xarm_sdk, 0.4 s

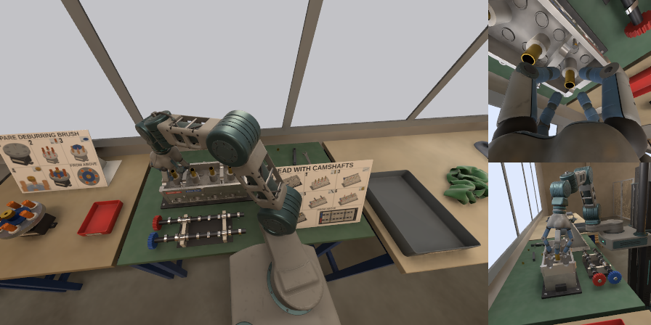R 490 421 189, 18 13 -97, 5 99 15, 53, tips 0 -37 157, 36 0 158, 0 36 157, -36 0 158. Base. Head -6 49. Camera 19 156 744, 66 -7 -75, -10 -99 0
arm.set_servo_cartesian([490.0, 421.2, 189.1, 171.5, 9.7, 175.6])
arm.set_gripper_position(282)
arm.move_thumb(0.0, -36.7, 157.4)
arm.move_index(36.1, 0.0, 157.8)
arm.move_middle(0.0, 35.5, 157.5)
arm.move_ring(-35.5, 0.0, 157.6)
base.move(0.0, 0.0, 0.0)
head.move(-5.8, 48.7)

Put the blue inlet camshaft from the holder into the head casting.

arm.set_servo_cartesian([421.3, 383.3, 192.0, 166.2, 8.6, 161.5])
arm.set_gripper_position(327)
arm.move_thumb(0.0, -40.7, 157.3)
arm.move_index(40.9, 0.0, 157.9)
arm.move_middle(0.0, 40.1, 157.4)
arm.move_ring(-40.4, 0.0, 157.5)
base.move(0.2, 0.0, 0.0)
head.move(-6.0, 48.7)
